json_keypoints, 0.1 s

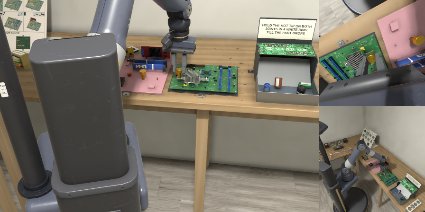R 413 -302 866, 0 0 -100, 45 89 0, 23. Base. Camera -712 -55 1469, 82 -12 -55, -17 -98 -3
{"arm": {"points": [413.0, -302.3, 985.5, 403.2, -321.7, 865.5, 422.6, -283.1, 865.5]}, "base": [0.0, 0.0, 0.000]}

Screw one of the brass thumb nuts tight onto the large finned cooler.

{"arm": {"points": [413.0, -301.9, 985.3, 409.0, -330.8, 865.3, 416.9, -273.1, 865.3]}}
